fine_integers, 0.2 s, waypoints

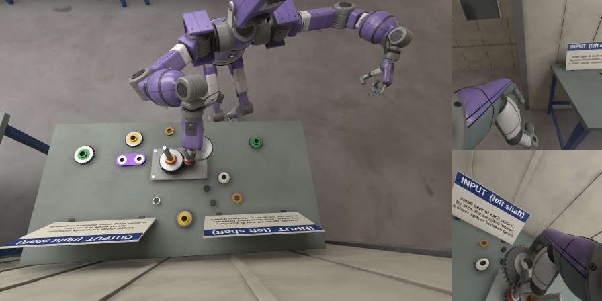R 567 -324 248, 1 4 -100, 92 -39 0, 17, tips 18 24 107, 19 67 108, 6 45 63, -10 43 56. L 486 462 183, 2 -49 -87, -100 -3 0, 27, tips 17 -18 107, 17 -76 107, 7 -44 74, -10 -41 66. Base. Camera 839 -358 944, -32 16 -93, 31 95 6
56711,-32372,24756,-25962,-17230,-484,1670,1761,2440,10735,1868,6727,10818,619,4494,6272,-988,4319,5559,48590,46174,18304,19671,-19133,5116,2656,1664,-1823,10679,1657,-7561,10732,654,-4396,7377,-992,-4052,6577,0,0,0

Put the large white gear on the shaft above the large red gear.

54541,-37531,25077,-25966,-17220,-457,132,1942,3948,10035,2030,5311,10125,619,4497,6264,-987,4327,5562,48531,46191,18252,19678,-19134,5110,2670,1660,-1842,10680,1655,-7565,10726,655,-4405,7303,-990,-4052,6587,-4,-9,2
